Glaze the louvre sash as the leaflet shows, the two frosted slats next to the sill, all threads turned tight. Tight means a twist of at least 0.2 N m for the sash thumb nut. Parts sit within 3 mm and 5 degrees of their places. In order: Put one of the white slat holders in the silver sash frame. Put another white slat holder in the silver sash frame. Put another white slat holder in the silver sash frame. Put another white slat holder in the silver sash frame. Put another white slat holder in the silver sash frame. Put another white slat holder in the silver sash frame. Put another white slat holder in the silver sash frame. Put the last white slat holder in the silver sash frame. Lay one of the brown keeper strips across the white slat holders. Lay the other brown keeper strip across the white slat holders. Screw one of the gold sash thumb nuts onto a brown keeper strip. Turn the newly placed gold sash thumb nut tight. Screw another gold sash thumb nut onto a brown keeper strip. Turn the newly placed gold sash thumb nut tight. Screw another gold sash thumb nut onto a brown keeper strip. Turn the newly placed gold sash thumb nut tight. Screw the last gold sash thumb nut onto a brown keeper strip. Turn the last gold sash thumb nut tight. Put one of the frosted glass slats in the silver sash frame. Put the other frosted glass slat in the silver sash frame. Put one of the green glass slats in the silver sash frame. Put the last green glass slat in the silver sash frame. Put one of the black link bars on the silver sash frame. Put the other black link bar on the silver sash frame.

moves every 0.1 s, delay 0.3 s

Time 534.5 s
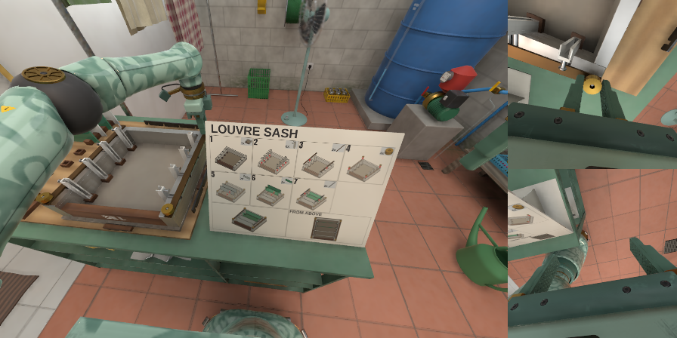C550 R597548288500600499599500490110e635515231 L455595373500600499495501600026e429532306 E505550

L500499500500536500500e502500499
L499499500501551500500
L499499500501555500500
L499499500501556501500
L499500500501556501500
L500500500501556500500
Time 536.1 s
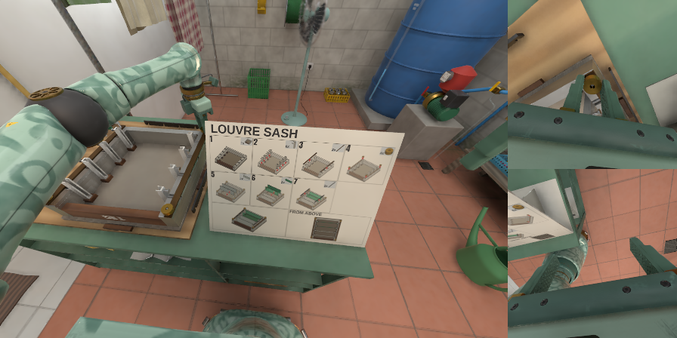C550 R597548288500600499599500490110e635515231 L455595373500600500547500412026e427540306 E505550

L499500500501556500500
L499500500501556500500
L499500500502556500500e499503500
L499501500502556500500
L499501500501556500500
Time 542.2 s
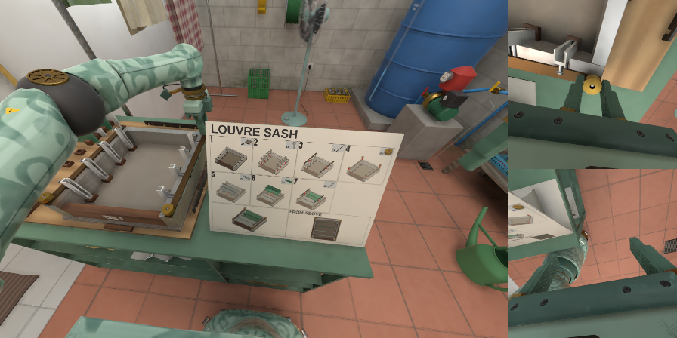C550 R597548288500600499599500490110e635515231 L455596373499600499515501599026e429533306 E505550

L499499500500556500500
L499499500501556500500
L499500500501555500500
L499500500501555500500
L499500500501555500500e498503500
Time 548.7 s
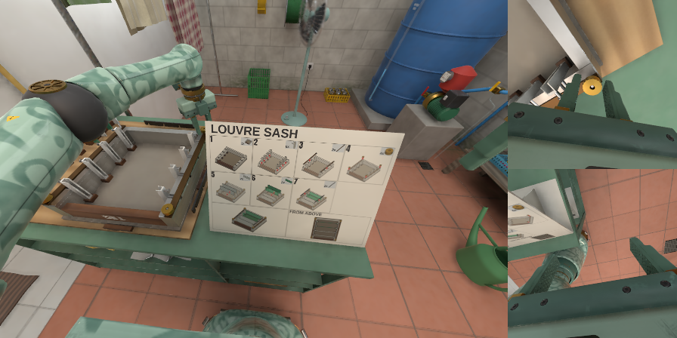C550 R597548288500600499599500490110e635514230 L455596373500600500571500570035e428536306 E505550

L499499499500482500500
hold
hold
L500500500500500500465
hold
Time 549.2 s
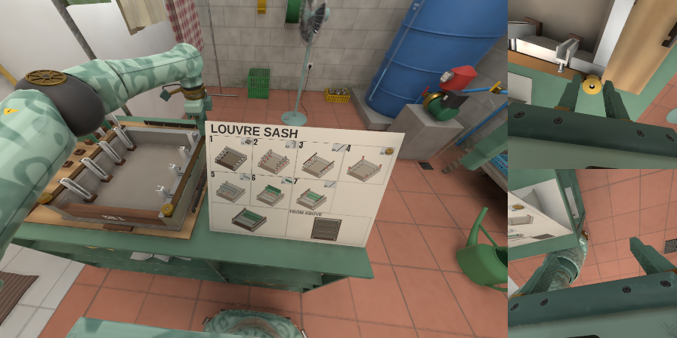C550 R597547288500600499599500490110e635514230 L455596373499600499500501600035e429533306 E505550

hold
hold
hold
L500499499500515500500
L500499499500538500500
L500499499500552500500
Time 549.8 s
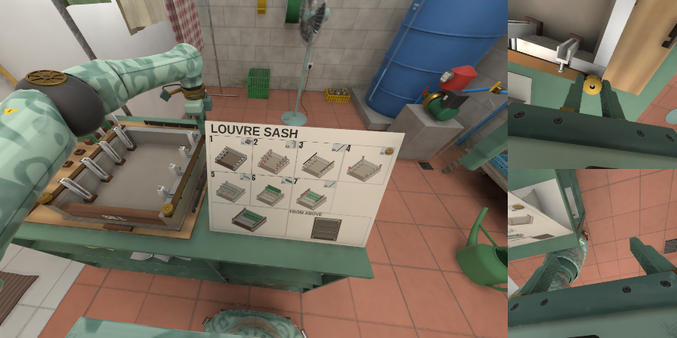C550 R597548288500600499599500490110e635514230 L455596373499600499499501600026e429533306 E505550

L500499499500555500500
L500500499500555500500
L500500499501556500500e497503500
L500500499501556500500
L500500499500556500500
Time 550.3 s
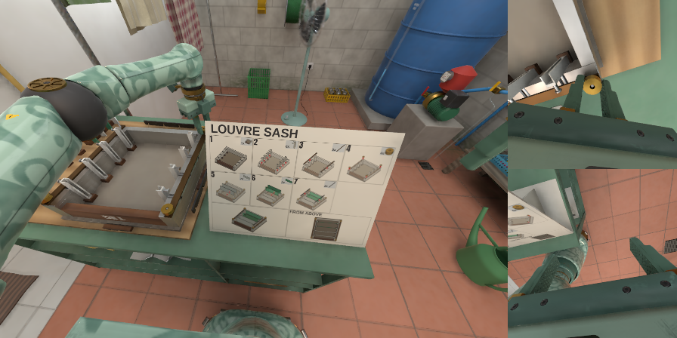C550 R597547288500600499599500490110e635514230 L455596373499600499578501563026e428536306 E505550

L500500499500555500500
L500500499500555500500
L500500499500556500500
L500500499500556500500e499503500
L500500499501556500500
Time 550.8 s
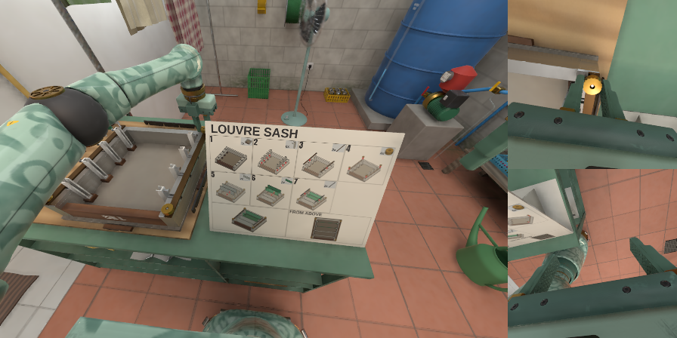C550 R597548288500600499599500490110e635514230 L455596373499600501596501473026e427538306 E505550

L500500499501556500500
L500500499500556500500
L500500499501556500500
L500500499501556500500
L500500499501556500500e501502500
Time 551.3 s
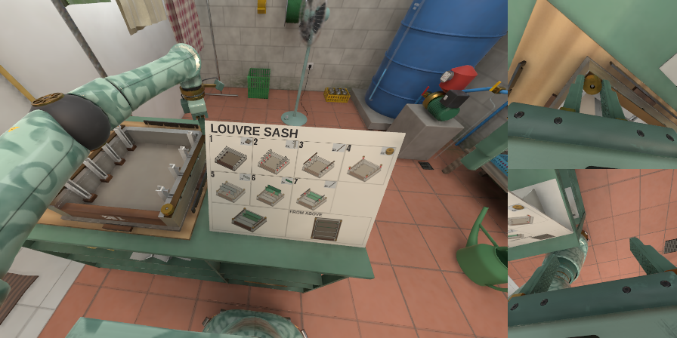C550 R597547288500600499599500490110e635514230 L455596373500600500512500401026e427541306 E505550

L500500499501556500500
L500500499501555500500
L500500499501555500500
L500500499501556500500
L500501499501556500500
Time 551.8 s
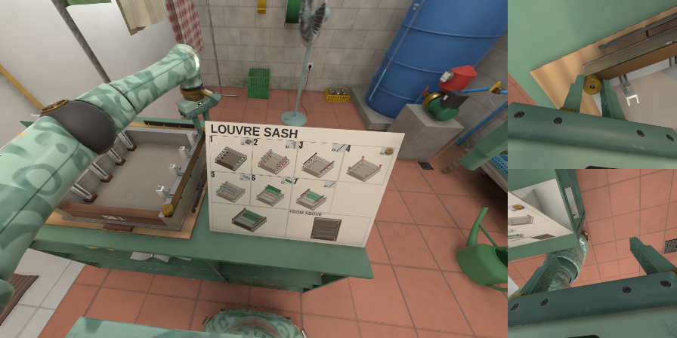C550 R597548288500600499599500490110e635514230 L455596373501600500419501441026e428544306 E505550

L500501499500556500500
L500501499500556500500e501501500
L500501499500556500500
L500501499500541500500
L500501499500518500500
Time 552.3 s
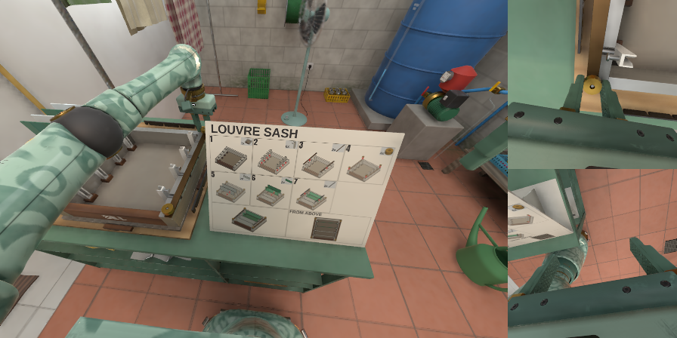C550 R597548288500600499599500490110e635514230 L455596373500600500405500532026e429546306 E505550

hold
hold
L500499500500500500500
hold
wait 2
L500499500500500500500
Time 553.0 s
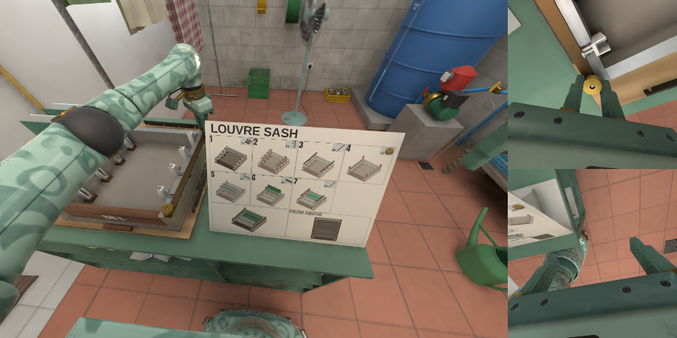C550 R597547288500600499599500490110e635514230 L455596373500600499431500572026e430546306 E505550

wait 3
L500499500500500500510
L500499500500500500509
L500500499500499500500
L500500499500482500500
L500500499500460499500
L500500499500448499500
L499500499499445500500
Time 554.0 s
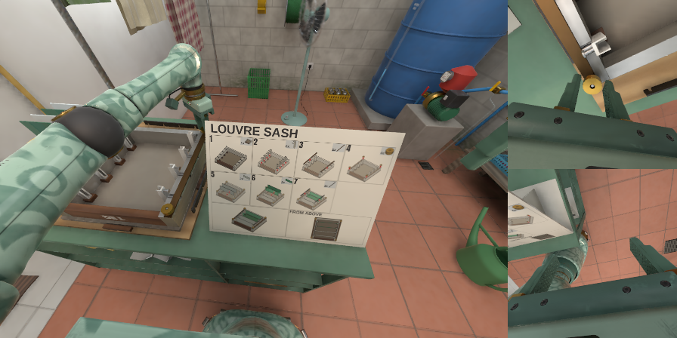C550 R597547288500600499599500490110e635514230 L455596373500600499428500569035e430546306 E505550

L499499499499444500500
L501499499500444500500
L500499500500445500500e497494500
L500499500499445500500
L500499499499444500500
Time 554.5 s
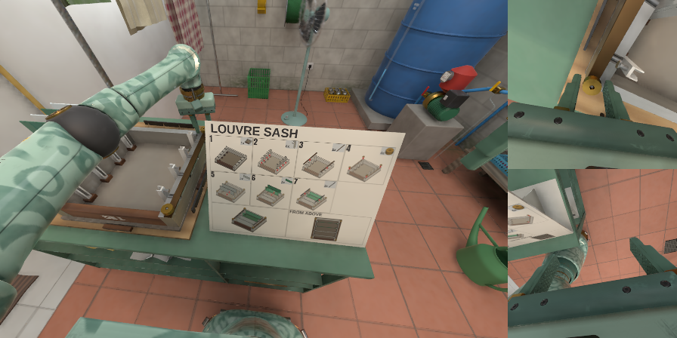C550 R597547288500600499599500490110e635514230 L455596373501600500403501478035e428545306 E505550

L500500499499444500500
L499500500500445500500
L499499500500445500500e498493501
L500499499499445500500
L500499499499444500500
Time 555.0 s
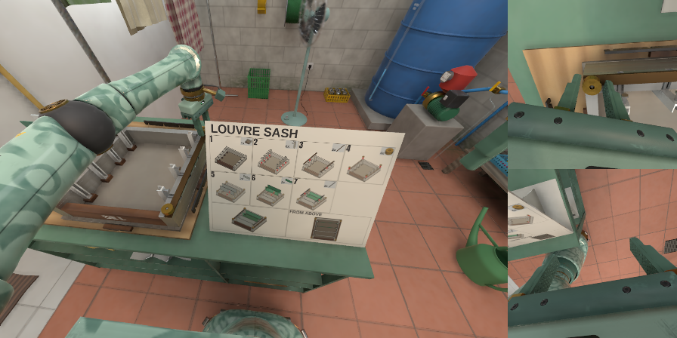C550 R597547288500600499599500490110e635514230 L455596373500600501482501402035e427543306 E505550

L500499499500444500500
L500498500500445500500
L500499500500445499500
L500500499499445499500e501493500
L499499499499445500500
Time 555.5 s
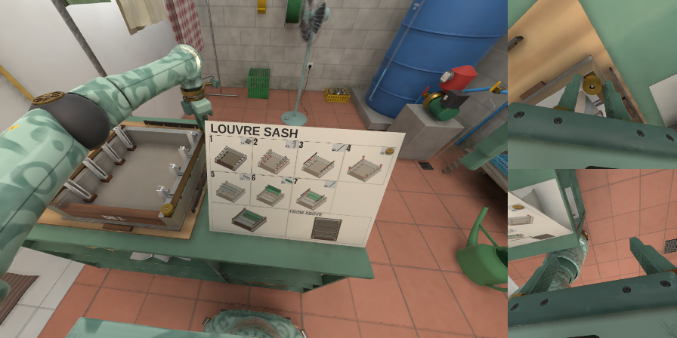C550 R597547288500600499599500490110e635514230 L455596373499600501577501436035e427540306 E505550

L499498500500444500500
L500499499500444500500
L500499499499445500500
L500499500500445499500
L501500500500445500500e502492499
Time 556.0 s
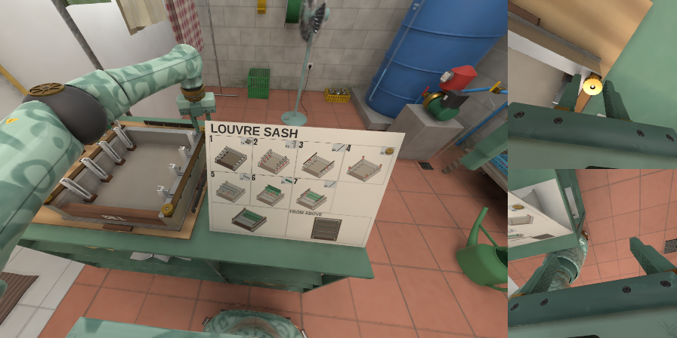C550 R597547288500600499599500490110e635514230 L455596373499600500593501536035e428537306 E505550

L500500499500445500500
L500498499500445500500
L499499499500461499500
L500499500500484499500
hold
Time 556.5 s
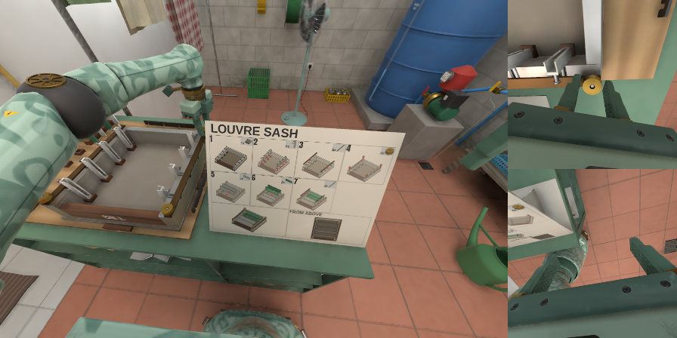C550 R597547288500600499599500490110e635514230 L455596373499600499516501599035e428533306 E505550

hold
L500500499500500500465
hold
hold
hold
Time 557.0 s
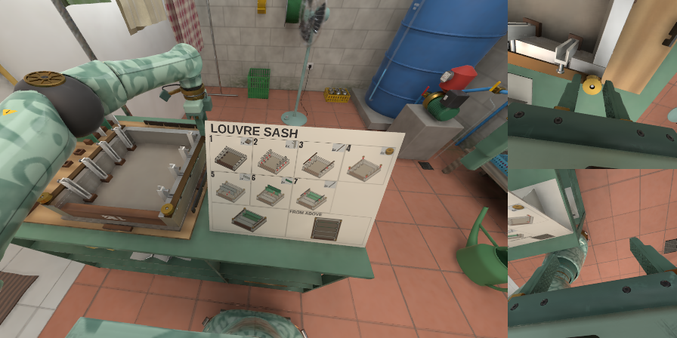C550 R597547288500600499599500490110e635514230 L455596373500600499501501600026e428533306 E505550

L500499500500501500500
L500499499500517500500
L500500499500540500500
L500500499501552500500
L499500499501555500500
L499500499500556500500e500503500
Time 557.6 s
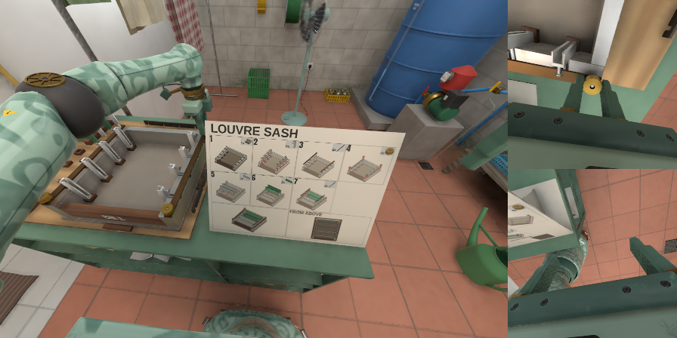C550 R597547288500600499599500490110e635514230 L455596372500600499520501598026e428534306 E505550

L500500500500556501500
L500500500501556501500
L500500499501555500500
L499500499500555500500
L500500499500556500500
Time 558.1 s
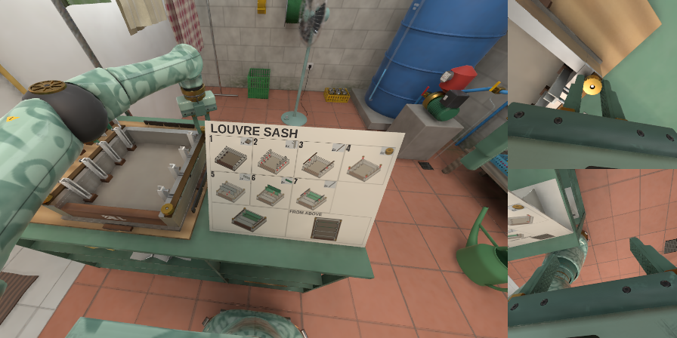C550 R597547288500600499599500490110e635514230 L455596373499600500595501531026e428536306 E505550

L500500499500556500500
L500500499500555500500e500503500
L500500499501555500500
L500500499501555500500
L500500499501556500500
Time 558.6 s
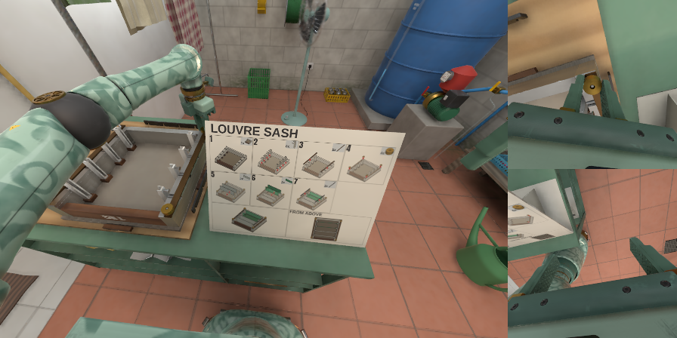C550 R597547288500600499599500490110e635514230 L455596373500600500566501425026e427540306 E505550

L500500499501556500500
L500500499501556500500
L500500499501556500500e500502500
L500500499501555500500
L500501499501555500500
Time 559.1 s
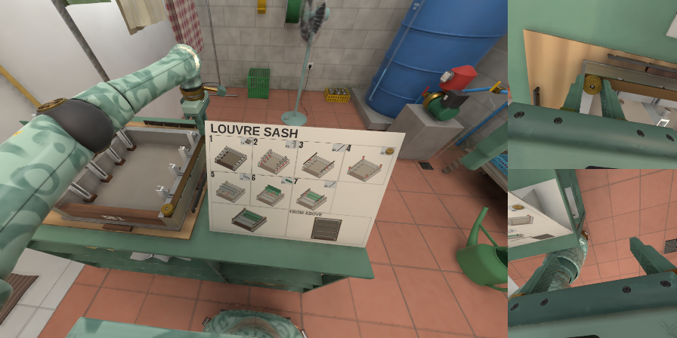C550 R597547288500600499599500490110e635514230 L455596373501600501477501403026e427543306 E505550

L500501499501556500500
L500501499501556500500
L500501499500555500500
L500501499500555500500
L500501499500556500500e501502499
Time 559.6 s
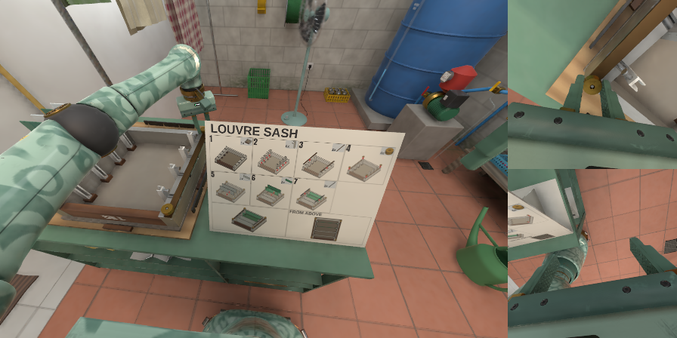C550 R597547288500600499599500490110e635514230 L455596373501600500404501472026e428545306 E505550

L500501499500555500500
L500501499500539500500
L500501499500516499500
L500501499500503499500
L500501499500500500500
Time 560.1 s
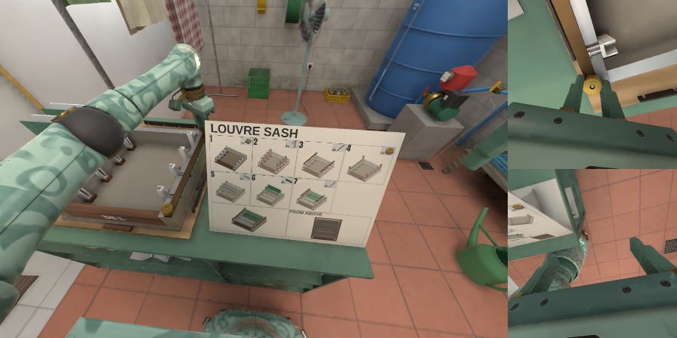C550 R597547288500600499599500490110e635514230 L455596373500600499426500567026e429546306 E505550

L500501499500500500510
L500501499500500500509
L500500499500499500500
L500499499500482500500
L500499499499460500500
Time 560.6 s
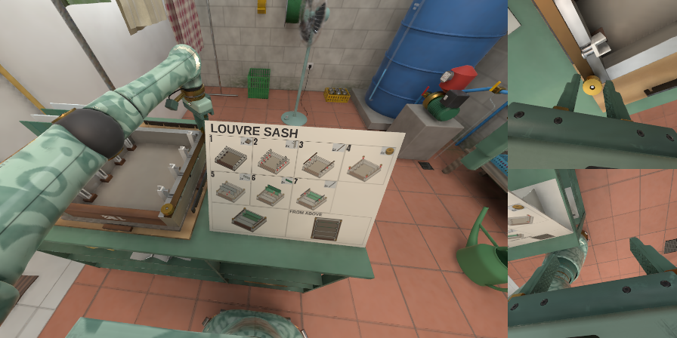C550 R597547288500600499599500490110e635514230 L455596373500600499431501572036e429547306 E505550

L500499500499448500500
L500499500500445500500
L500499500500445500500e495494500
L500499499500444500500
L500499499500444500500
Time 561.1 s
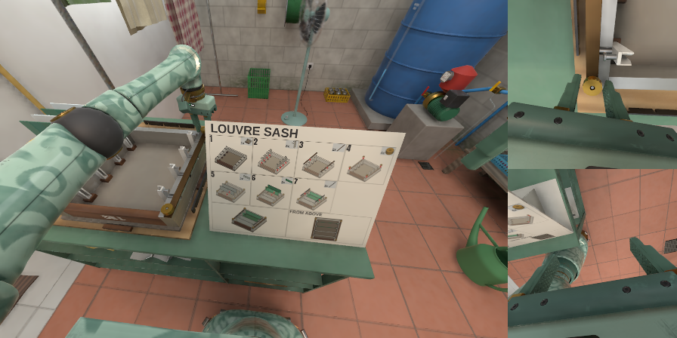C550 R597547288500600499599500490110e635514230 L455596373501600499402501520035e429546306 E505550

L500499500499444500500
L499499500499445500500
L500499500500445500500
L500499499500444500500
L500499499499444500500e500492499
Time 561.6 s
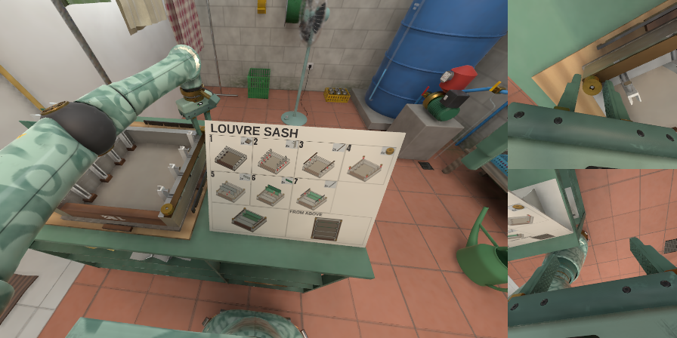C550 R597547288500600499599500490110e635514230 L455596373500600500443501418035e427543306 E505550

L499499499499445500500
L500499500500445500500
L500500500500444500500
L500499500500444499500
L499499499499445499500
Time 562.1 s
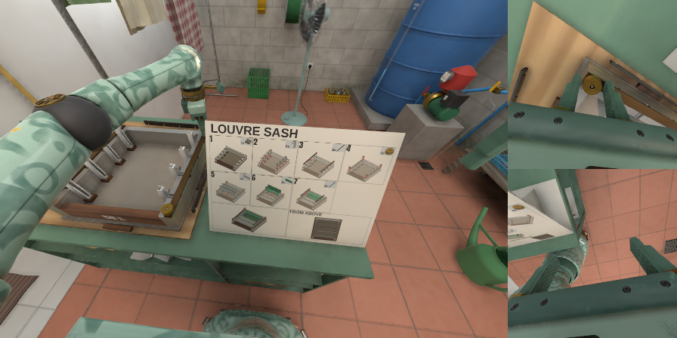C550 R597547288500600499599500490110e635514230 L455596373499600501533501406035e427541306 E505550

L499499499499445500500e502492500
L500499499500444500500
L500499499500445500500
L500499499499445499500
L500499500499444500500
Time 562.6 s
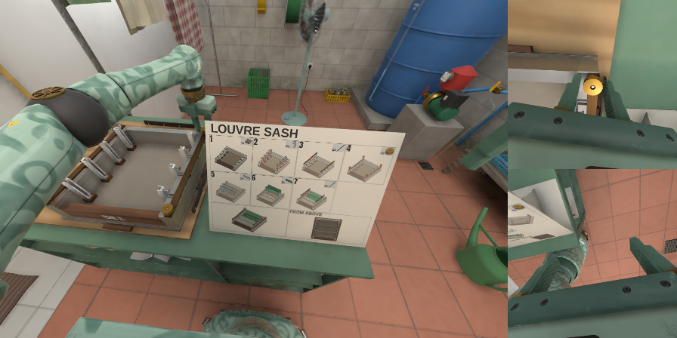C550 R597547288500600499599500490110e635514230 L455596373499600500599501483035e427538306 E505550

L500499500500444500500
L500499499500445500500
L500499499500445500500e501492500
L501499500500445500500
L500499500500461499500
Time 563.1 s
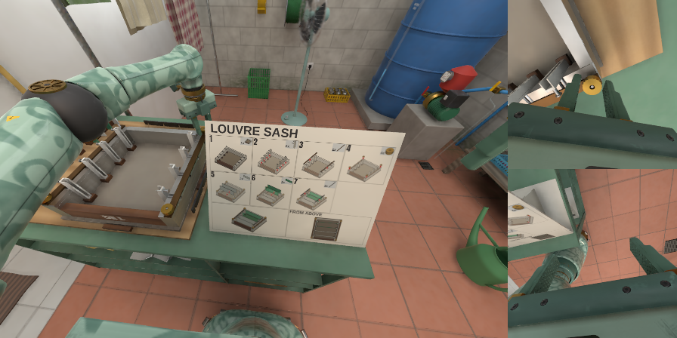C550 R597547288500600499599500490110e635514230 L455596373499600499555501584035e428536306 E505550

L499499500500484499500
hold
hold
L500500499500500500465
L500500499
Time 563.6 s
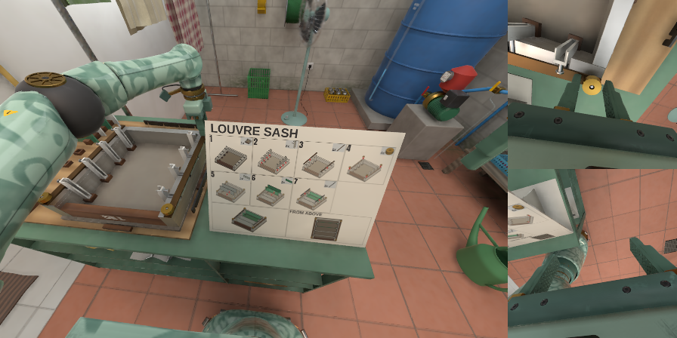C550 R597547288500600499599500490110e635514230 L455596373500600499501501600035e429533306 E505550

hold
hold
L500499499500501500500
L500499499500517500500
L500499499501538500500
L500499499501549500500
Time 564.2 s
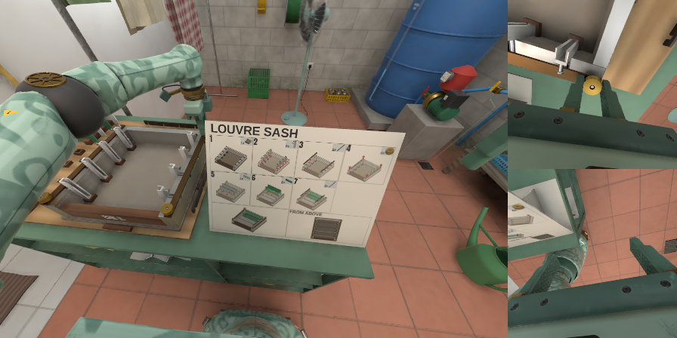C550 R597547288500600499599500490110e635514230 L455596373500600499501501600026e429533306 E505550

L500500499501552501500
L500500499500553500500e501502500
L500500499500553500500
L500500499500552500500
L500500499500552500500
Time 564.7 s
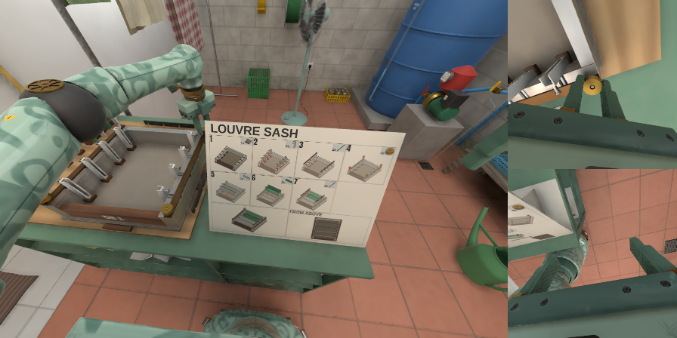C550 R597547288500600499599500490110e635514230 L455596373499600500571501571026e428536306 E505550

L500500499501553500500
L500500499501553500500
L499500499500552500500
L500500499500552500500
L500500499501553500500e499502500
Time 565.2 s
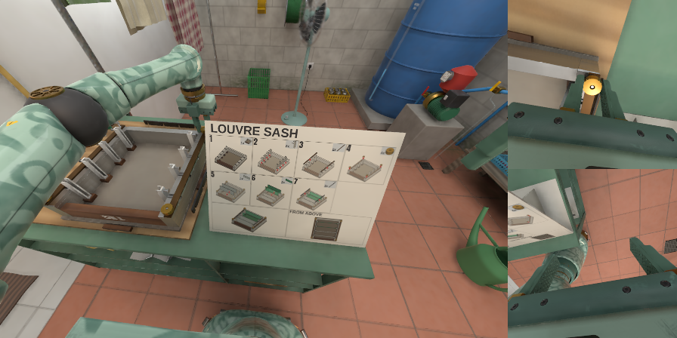C550 R597547288500600499599500490110e635514230 L455596373500600501598501478026e427538306 E505550

L500500499501552500500
L499500499501542501500
L499500499500527501500
L500500499500519500500
L500500499500517500500
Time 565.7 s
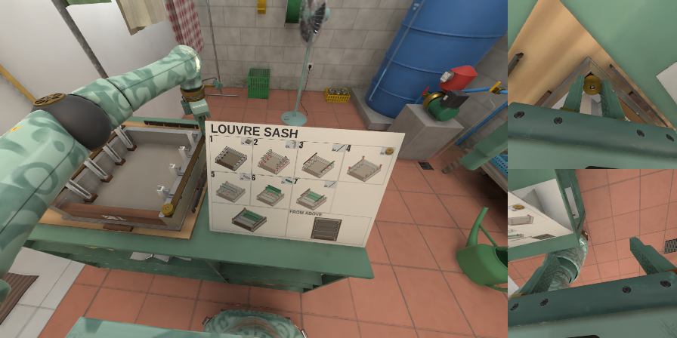C550 R597547288500600499599500490110e635514230 L455597373500600501531501405026e427541306 E505550

L500500499500517500500
L500500499500517500500
L500500499500516500500
L500500499500516500500
L500500499501517500500
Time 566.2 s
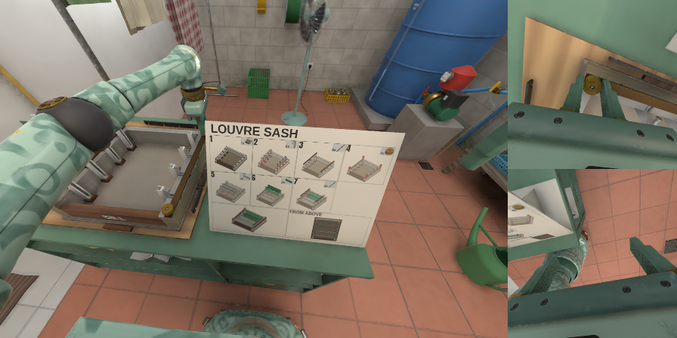C550 R597547288500600499599500490110e635514230 L455597373500600501501501400026e427542306 E505550

L500500499501517500500
L500500499500514500500
L500500499500509500500
L500500499500506500500
L500500499500506500500
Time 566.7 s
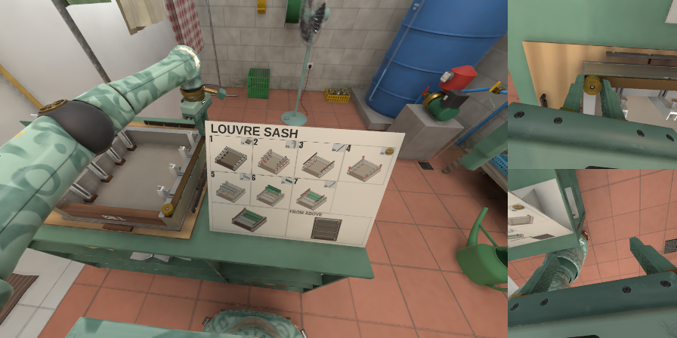C550 R597547288500600499599500490110e635514230 L455597373501600501470501404026e427543306 E505550

L500500499500506500500
L500500499500505500500
L500500499500508500500
L500500499500513500500
L499500499500511500500
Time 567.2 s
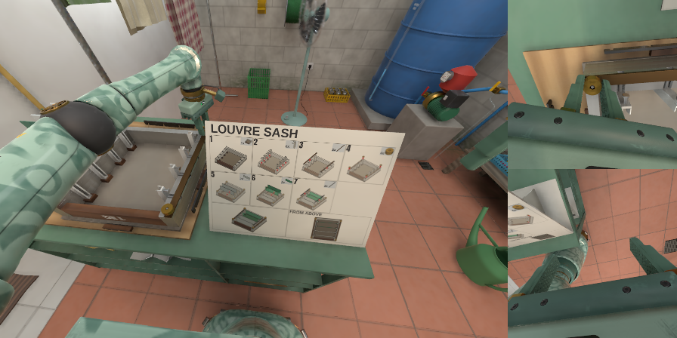C550 R597547288500600499599500490110e635514230 L455597373500600501458501409025e427544306 E505550

hold
hold
L500500499500508500500
L500500499500515500500
L500500499501517500500
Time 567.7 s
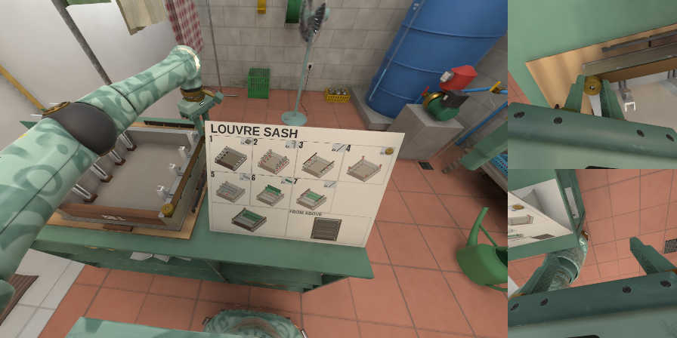C550 R597547288500600499599500490110e635514230 L455597373501600500446501416024e427544306 E505550

L499500499501518500500
L499500499500518500500
L500500499500517500500e500498500
L500500499500513500500
L500500499500509500500
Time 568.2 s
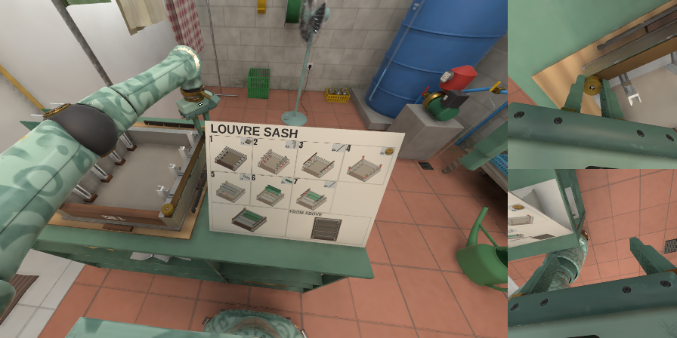C550 R597547288500600499599500490110e635514230 L455597373501600500426501433024e427545306 E505550

L499499500500507500500
L499499500501507500500
L499499500501506500500
L500499499500507500500
L500499499500511500500
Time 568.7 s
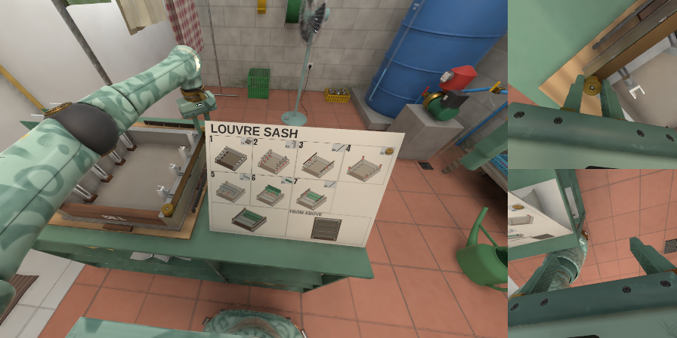C550 R597548288500600499599500490110e635514230 L455597373501600500414501449026e428544306 E505550

L500499499500515500500
L500499499500517500500
L500500499500518500500
L500500499501517500500
L500500500501517499500
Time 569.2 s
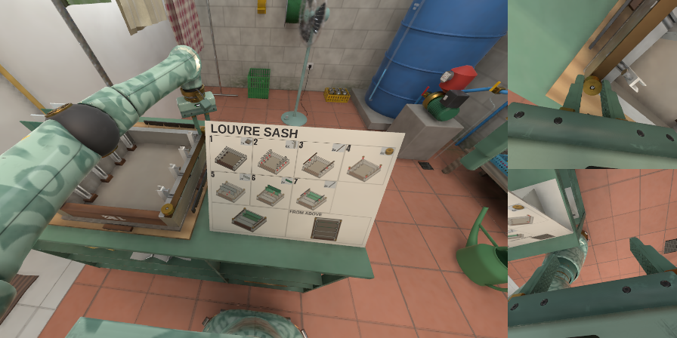C550 R597547288500600499599500490110e635514230 L455597373500600500406500466026e428545306 E505550

L499500500500517499500
L500499500500516500500
L500499499500516500500
L500499499500517500500
L500499499501518500500
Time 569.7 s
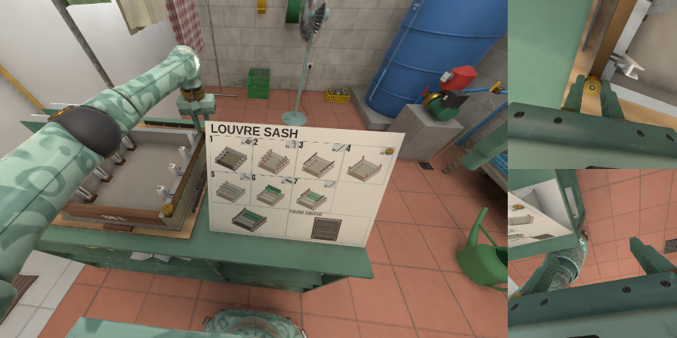C550 R597547288500600499599500490110e635514230 L455597373501600500400501498025e428546306 E505550

L500500500501517500500
L500500500500513499500
L500500499500509500500
L500500499500507500500
L500499499500506500500
